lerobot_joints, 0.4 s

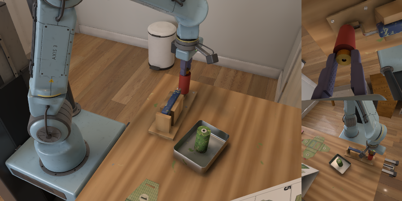R joints -34 12 10 106 -23 74 -148, 371 284 938, -1 -1 -100, -14 -99 1, 22. Torso joints 346. Camera 559 -365 1419, -31 67 -67, 91 42 -1
{"j1.pos": -34.1, "j2.pos": 11.6, "j3.pos": 9.8, "j4.pos": 106.3, "j5.pos": -23.0, "j6.pos": 74.2, "j7.pos": -148.0, "grip.pos": 31, "t1.pos": 346.1}

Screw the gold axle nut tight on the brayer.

{"j1.pos": -39.9, "j2.pos": 11.0, "j3.pos": 3.7, "j4.pos": 106.9, "j5.pos": -21.2, "j6.pos": 73.6, "j7.pos": -118.8, "grip.pos": 1, "t1.pos": 345.8}
